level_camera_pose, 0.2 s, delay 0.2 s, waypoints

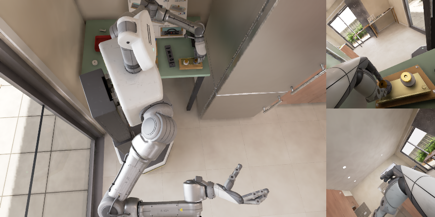R 355 794 25, 79 -13 60, 52 -37 -77, 104, tips 9 -10 133, 25 112 135, 7 113 135, -11 113 131. L 272 1207 847, -1 100 0, -33 0 94, 8, tips 16 -32 134, 17 -67 135, 7 -47 76, -11 -44 68. Base. Camera 1263, 2 93 36, 100 -2 0
R589699256579487560552463423104t500500500i500500500m500500500r500500500 L568802462499600500467500594008t500500500i500500500m500500500r500500500 B500500500

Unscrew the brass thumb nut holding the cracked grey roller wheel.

R588698256579486560552463423104 L568802462500600500407500536000t502480494i503518494m500500495r500499495
